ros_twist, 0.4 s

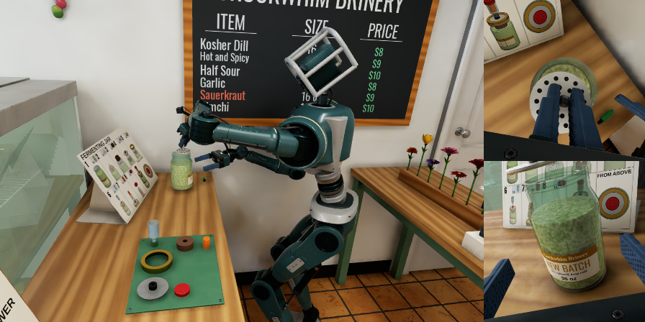R 539 32 908, 61 77 -15, 78 -62 0, 110. L 585 113 1019, 54 -12 -83, -21 -98 0, 11. Base. Camera -183 1214 1454, 37 -86 -36, -91 -42 5

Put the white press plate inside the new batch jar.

right_twist: {linear: {x: 0.000, y: 0.000, z: 0.000}, angular: {x: 0.00, y: 0.00, z: 0.00}}
right_gripper: {position: 0.110}
left_twist: {linear: {x: 0.036, y: -0.019, z: -0.018}, angular: {x: 0.00, y: 0.00, z: 0.00}}
left_gripper: {position: 0.000}
cmd_vel: {linear: {x: 0.000, y: 0.000}, angular: {z: 0.000}}
